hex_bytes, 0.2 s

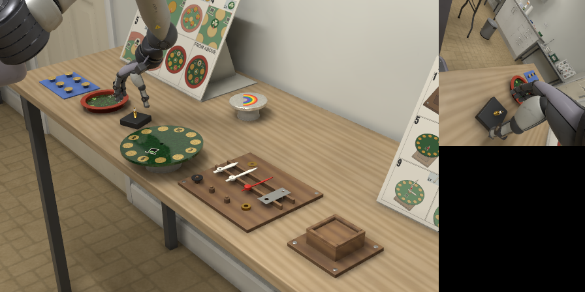R -237 683 1546, 0 100 -1, -84 0 54, 73, tips 12 -3 105, 18 82 105, 3 82 105, -10 83 102. Base. Camera 747, -2 47 88, 100 4 0

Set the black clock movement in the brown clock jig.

8017F981D800800800186800800800800800800800800800800800800800800800
